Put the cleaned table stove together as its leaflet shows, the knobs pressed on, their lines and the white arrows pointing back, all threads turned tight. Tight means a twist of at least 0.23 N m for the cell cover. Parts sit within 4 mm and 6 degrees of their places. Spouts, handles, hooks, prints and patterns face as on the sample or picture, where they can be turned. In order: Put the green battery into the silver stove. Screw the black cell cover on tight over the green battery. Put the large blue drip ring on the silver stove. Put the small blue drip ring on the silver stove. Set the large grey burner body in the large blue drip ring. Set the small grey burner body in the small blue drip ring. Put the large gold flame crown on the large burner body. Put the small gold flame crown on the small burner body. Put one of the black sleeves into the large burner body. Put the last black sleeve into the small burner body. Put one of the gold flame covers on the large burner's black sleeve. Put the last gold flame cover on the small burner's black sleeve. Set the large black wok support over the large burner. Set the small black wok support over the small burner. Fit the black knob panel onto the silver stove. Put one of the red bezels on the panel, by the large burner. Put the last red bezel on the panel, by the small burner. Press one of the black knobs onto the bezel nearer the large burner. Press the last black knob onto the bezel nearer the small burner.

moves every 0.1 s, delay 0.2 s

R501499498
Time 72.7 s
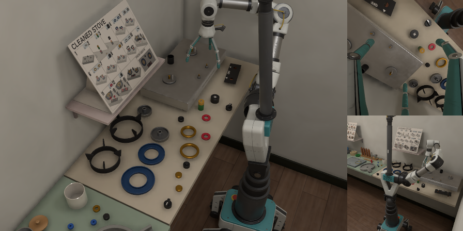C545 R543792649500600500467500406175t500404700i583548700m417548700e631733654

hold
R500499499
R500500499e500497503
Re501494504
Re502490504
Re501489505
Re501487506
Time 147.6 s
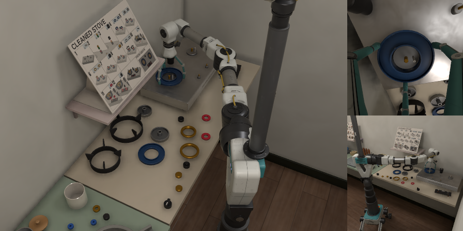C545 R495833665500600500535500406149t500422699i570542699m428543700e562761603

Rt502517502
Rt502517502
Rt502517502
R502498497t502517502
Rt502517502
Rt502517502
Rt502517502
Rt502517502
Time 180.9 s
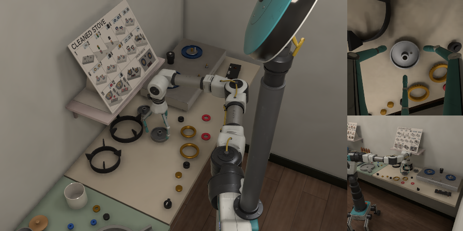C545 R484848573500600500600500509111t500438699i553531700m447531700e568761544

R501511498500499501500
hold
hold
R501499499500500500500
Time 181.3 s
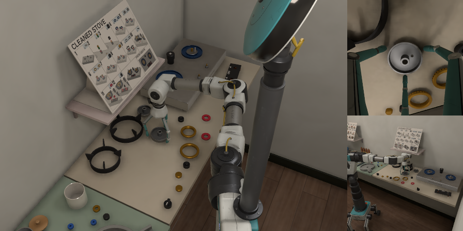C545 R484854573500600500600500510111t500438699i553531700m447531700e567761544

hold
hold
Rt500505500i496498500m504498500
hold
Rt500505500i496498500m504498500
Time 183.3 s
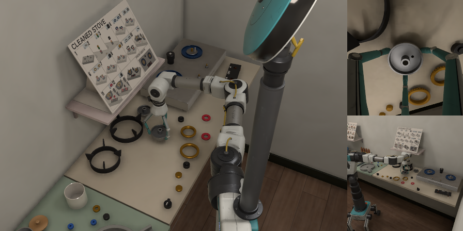C545 R484849573500600500600500510089t500450699i545526699m455527699e568761544

R502462498
R501478498
hold
hold
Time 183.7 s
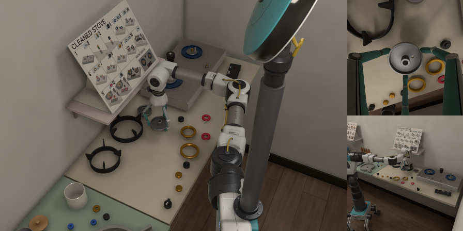C545 R484834573499600500600501510089t500450699i545526699m455527699e569761544

hold
hold
R503495493500503500500
R506492486500506500500
R510486475500512500500
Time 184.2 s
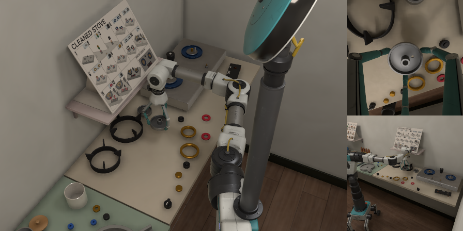C545 R484833573500600500600500510089t500450699i545526699m455527699e569761544

R513483467500516500500
R515480461500519500500
R515480460499520500500e519500494
R514482464499517499500e516501495
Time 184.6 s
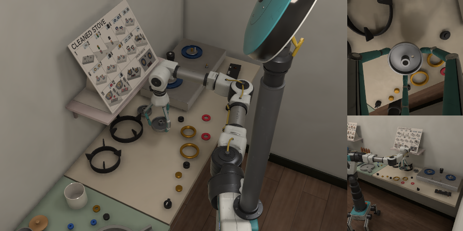C545 R486830567500600500600500499089t500450699i545526699m455527699e573761543

R511485472499513499500e509502497
R507490482500508499500
hold
hold
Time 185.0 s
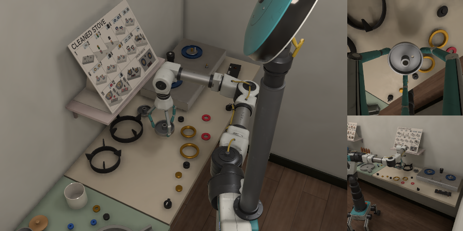C545 R490824556500600500598500480089t500450699i545526699m455527699e578761541

hold
hold
hold
B499497500
B496492500
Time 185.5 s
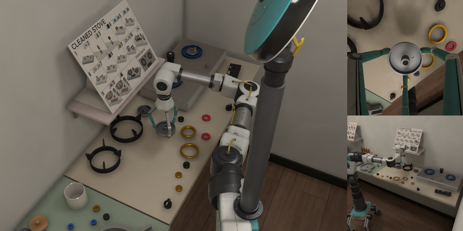C545 R491823554500600500597500476089t500450699i545526699m455527699e579761541

B493486500
B490479500
B487473500
B484468500
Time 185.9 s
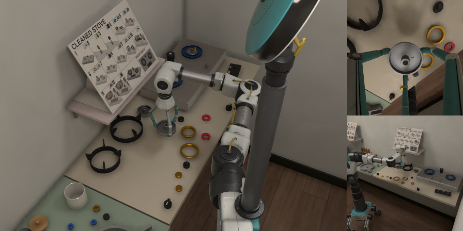C545 R493823556501600501597500476089t500450699i545526699m455527699e581761544

B482464500
B480459500
B478455500
B476451500
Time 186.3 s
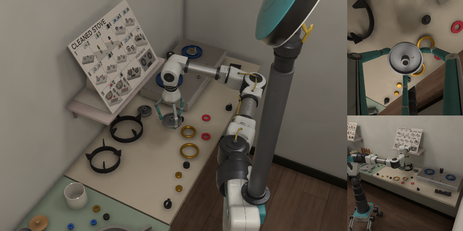C545 R500823570501600500597500476089t500450699i545526699m455527699e588761557

B474448500
B473445500
B471442500
B470440500
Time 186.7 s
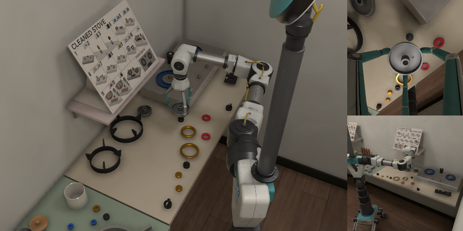C545 R511823590500600500597500476089t500450699i545526699m455527699e599761578

B470439500
B470438499
B469438499
B469439500
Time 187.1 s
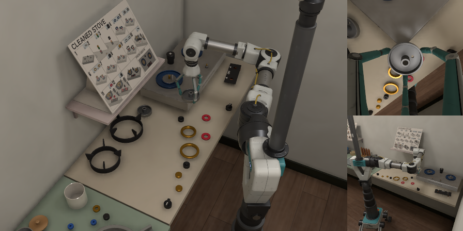C545 R525823616500600500597500476089t500450699i545526699m455527699e613761603

B470440500
B471441500
B472443500
B474445500
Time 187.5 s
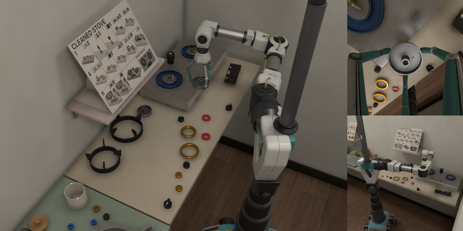C545 R540823643500600500597500476089t500450699i545526699m455527699e628761629

B475449500
B477453500
B479457500
B481461500
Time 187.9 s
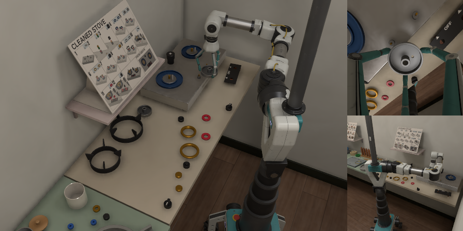C545 R553824666500600500597500476089t500450699i545526699m455527699e640761653

B483466500
B485471500
B488476500
B491482500
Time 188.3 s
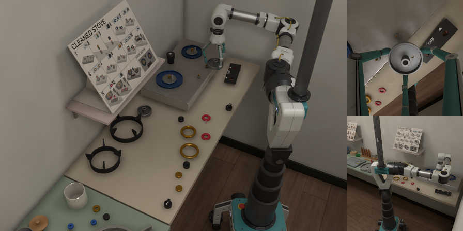C545 R562824683500600500597500476089t500450699i545526699m455527699e650761670

B495488500
B497495500
hold
hold
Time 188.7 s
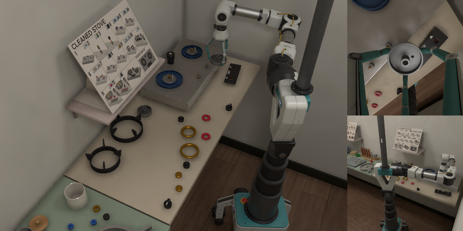C545 R567824691500600500597500476089t500450699i545526699m455527699e654761678

hold
hold
hold
hold
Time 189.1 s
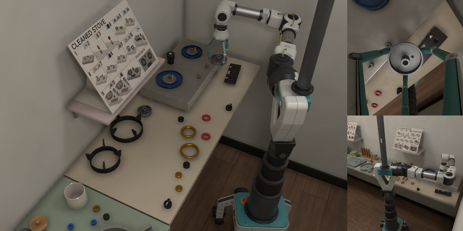C545 R567823690500600500597500476089t500450699i545526699m455527699e654761678

hold
hold
hold
R493497496500504500500
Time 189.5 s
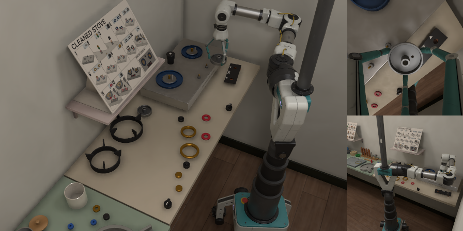C545 R567823691500600500597500476089t500450699i545526699m455527699e654761678

R483496492500508500500
R468495487500514500500
R456494483500519500500
R448493479501522500500
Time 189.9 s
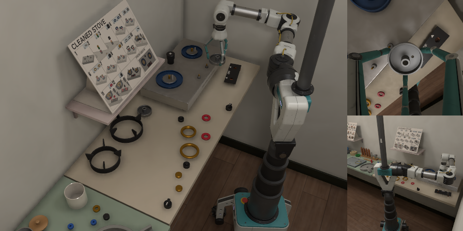C545 R564823690500600500596500471089t500450699i545526699m455527699e652760679

R445493478501524500500
R443492477501524500500
R443492477500525501500
R443492477500525501500
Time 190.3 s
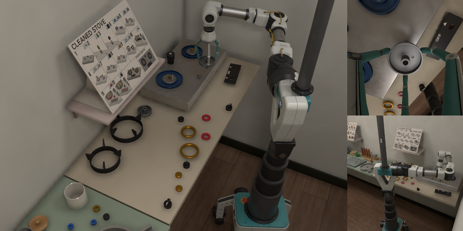C545 R547821684501600500586499448089t500450699i545526699m455527699e637760683

R444492477500525501500
R444492477501524501500
R444492477501524501500
R444493477501524500500e441498491
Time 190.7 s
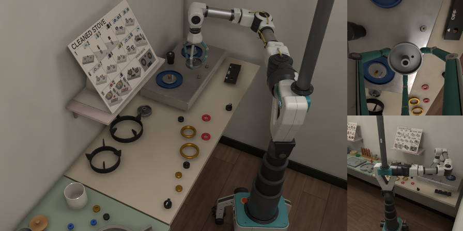C545 R528819677501600500568500427089t500450699i545526699m455527699e618760684

R444493477500524500500e444496488
R444497478500524501500
R447502479500523501500
R460510483501519501500
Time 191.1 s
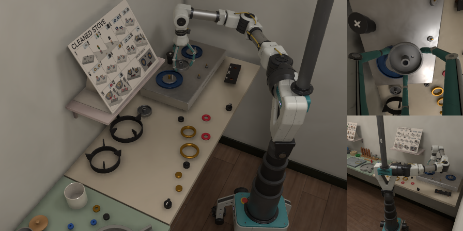C545 R509818670501600500546500411089t500450699i545526699m455527699e599760681

R474515488501514501500
R488513494501509501500
hold
hold
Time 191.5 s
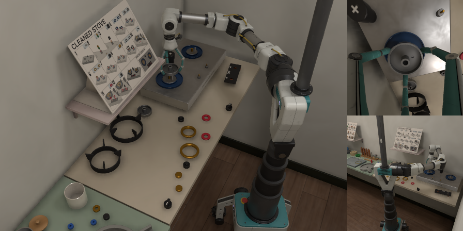C545 R496821665501600501526500404089t500450699i545526699m455527699e585760676

R500499498
hold
hold
R501501499499500500500i474486496m527486496
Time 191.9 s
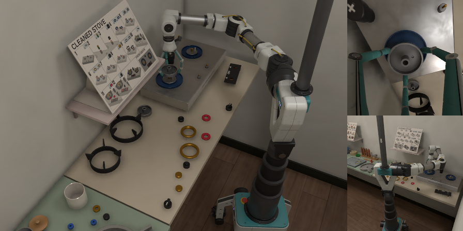C545 R495823665500600501524501403089t500450699i545526699m455527699e584761676

R501503499
R501505499499501500500
R501505498
R502507498
R502510498
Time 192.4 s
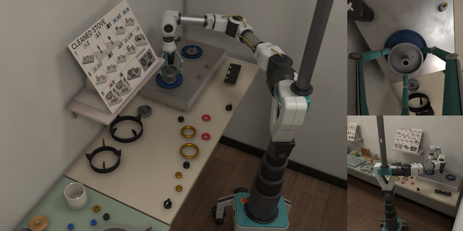C545 R495824665500600500524500403089t500450699i545526699m456527699e583761676

R502512499
R501514499
R501514499
R501514499
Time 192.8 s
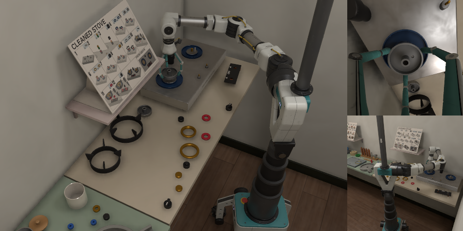C545 R495827664500600500523499403089t500450699i545526699m456527699e584762676

R501513499
R501510499
hold
hold
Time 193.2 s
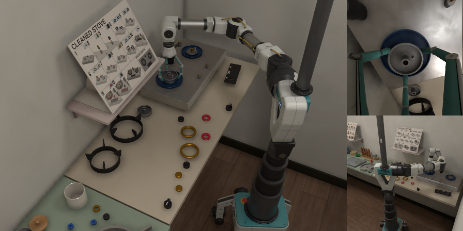C545 R495833665500600500523500403089t500450699i545526699m456527699e584764676

R501500498
hold
hold
hold
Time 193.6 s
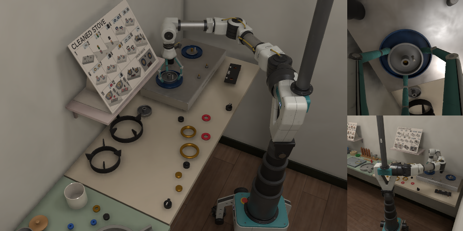C545 R495834665500600500523500403089t500450699i545526699m456527699e584764676

Rt500514499i480489498m520488498
Rt500505500i493496500m507496500
Rt500499500i501500500m500501500
Rt500499500i501501500m499501500
Rt500499500i501501500m498501500
Rt500498500i501501500m498501500
Rt500493500i504503500m496502500
Rt500490500i507504500m493503500
Rt500493500i505503500
Rm497501500
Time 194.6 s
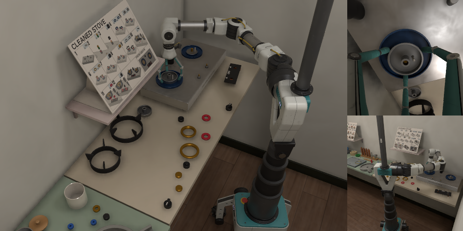C545 R495835664500600500523500403099t500445699i548528699m452529700e584764676

hold
R501495499
R501492499
R501488499
R502486499
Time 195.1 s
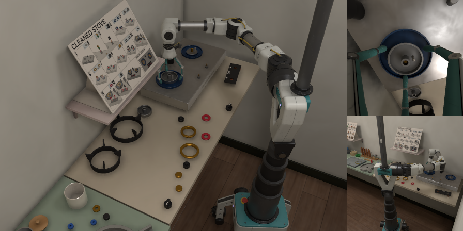C545 R495834664500600500523500403110t500438699i553531699m447531700e584764676

R502489499
hold
R501496499
hold
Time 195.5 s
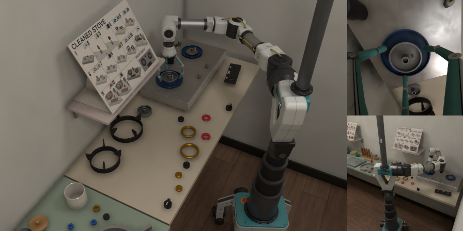C545 R495831665500600500523500403110t500438699i553531699m447531700e584763676

hold
hold
R501490498t500507500i495497500m504497500
R501480497t500512500i490494500m509494500
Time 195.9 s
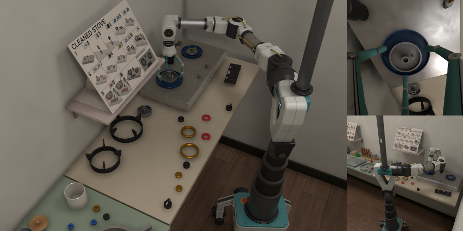C545 R495830665500600500523500403110t500438699i553531699m447531700e584763676

R503469492501498501500t500513500i490494500m510494500
R506464485503495503500t500512500i490494500m510494500
R510469472505491507500t500512500i490494500m510494500
R513480460507487511500t500512500i490494500m510494500
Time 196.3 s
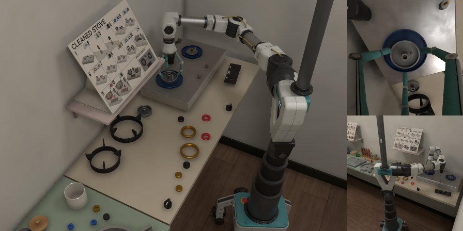C545 R496824664500600500524500403086t500452699i543525699m456525700e584762676

R513492452509485513500t500512500i490494500m510494500
R511499448510484514500t500511500i490494500m511494500
R506503446511483514500t500504500i496497500m509495500e509499503
R502506446511483513500t500503500i496497500m505497500e502499501
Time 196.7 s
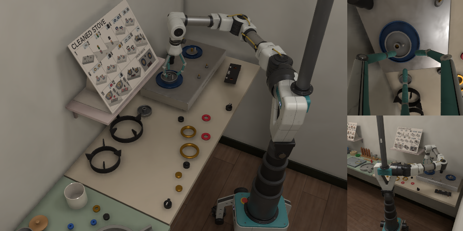C545 R498818652487599508537512408055t500468699i530518700m469518700e589760678

R496508447512483513500t500503500i496497499m503498499
R489509449513484512500t500512497i485492496m512493496
R481510453514484512500t500501500i498499500m502499500
R474511458514484512500t500496501m497502501
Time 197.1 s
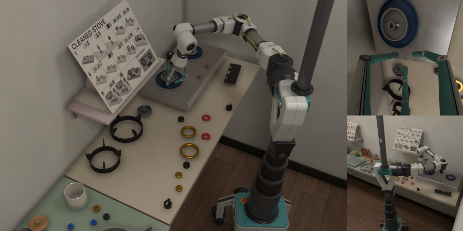C545 R497820636470594517550530419039t500474699i523513699m477513699e589760678

R468513464515485512500
R464514470515485511500
R460514476516486511500i501501500e468506482
R457513481517486511500e470505482
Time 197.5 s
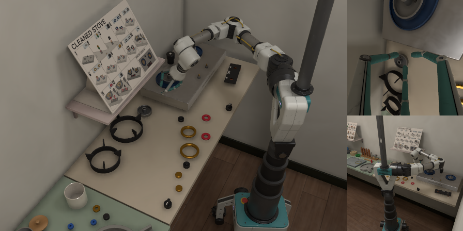C545 R487824623454585525557550435039t500473699i522513699m477513699e579762673

R456513486518487511500e472506482
R456513489518487511500e474509481
R461513493516490509500e478508484
R468512495513492507500
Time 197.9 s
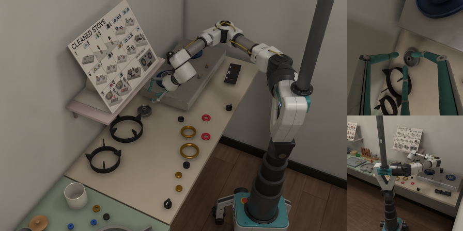C545 R472828618441574532559567455040t500473699i523513699m477513699e568763667

R480507497
R490503498504497502500
hold
hold
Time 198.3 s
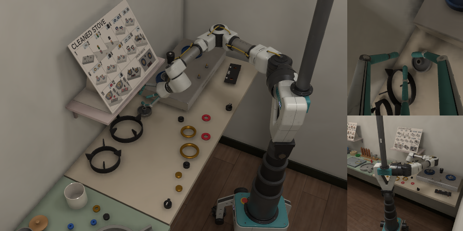C545 R461832617433565536557576470040t500473699i523513699m477513699e561766662

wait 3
R502499499
R502499500
hold
hold
